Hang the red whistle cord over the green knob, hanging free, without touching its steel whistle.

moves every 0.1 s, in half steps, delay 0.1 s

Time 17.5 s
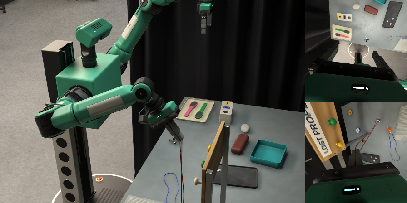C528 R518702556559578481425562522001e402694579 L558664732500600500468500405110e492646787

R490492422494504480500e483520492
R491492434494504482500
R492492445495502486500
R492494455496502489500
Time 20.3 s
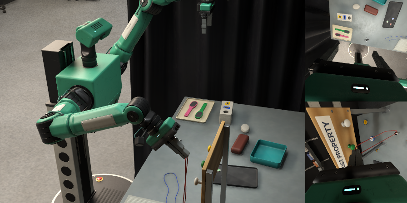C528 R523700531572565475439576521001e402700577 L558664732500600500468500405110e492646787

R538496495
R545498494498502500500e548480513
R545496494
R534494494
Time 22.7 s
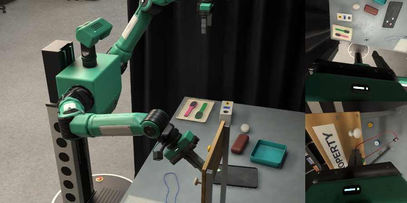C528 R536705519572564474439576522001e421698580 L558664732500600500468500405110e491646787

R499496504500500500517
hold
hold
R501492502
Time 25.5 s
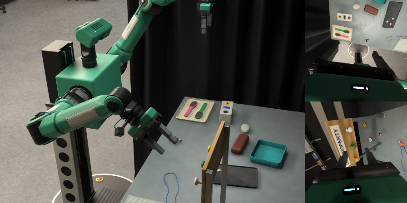C528 R508690529572564474439576522055e394700577 L558664732500600500468500405110e492646787

hold
hold
hold
hold
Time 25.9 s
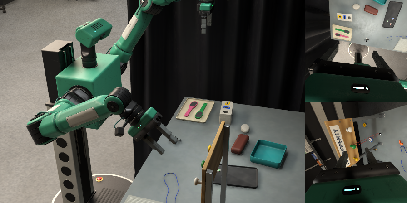C528 R508690529572564474439576522055e394700577 L558664732500600500468500405110e492646787

hold
hold
hold
hold
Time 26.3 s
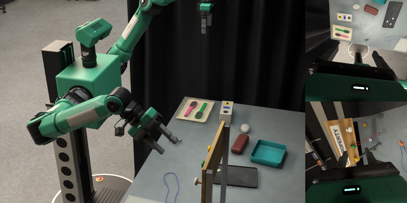C528 R508690529572564474439576522055e394700577 L558664732500600500468500405110e492646787

hold
hold
hold
hold
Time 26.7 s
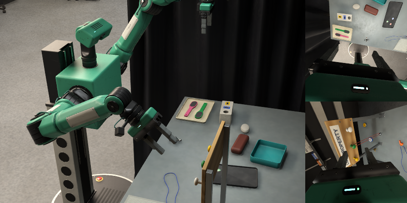C528 R508690529572564474439576522055e394700577 L558664732500600500468500405110e492646787

done
